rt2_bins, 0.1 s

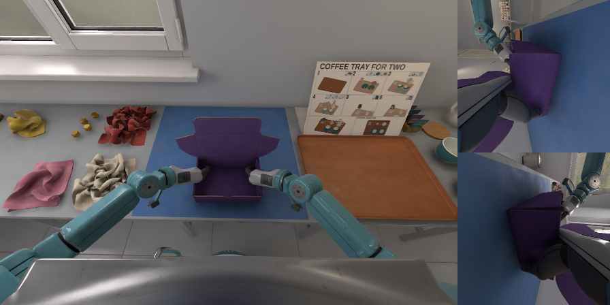R 443 -107 808, 71 0 -70, 2 100 1, 3, tips 14 38 124, 19 56 125, 3 56 125. L 447 120 813, 70 -6 -71, 3 100 -5, 7, tips 17 -45 123, 21 -67 124, 5 -67 123. Base. Head 0 56. Camera 114 -1 1426, 56 0 -83, 0 -100 0

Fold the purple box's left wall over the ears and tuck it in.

0 128 128 128 128 128 128 255 128 128 128 128 128 128 128 128 128 128 128 126 128 128 128 255 128 126 128 128 130 128 128 130 128 128 128 128 128 128
